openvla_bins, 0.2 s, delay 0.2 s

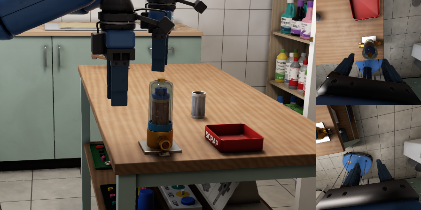R -75 -17 965, -3 97 24, 21 24 -95, 48. L 4 -98 1218, -3 97 25, -8 25 -97, 80. Base. Camera 408, 3 -97 -24

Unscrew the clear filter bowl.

128 128 128 128 128 128 130 128 128 128 128 128 128 217 128 128 128
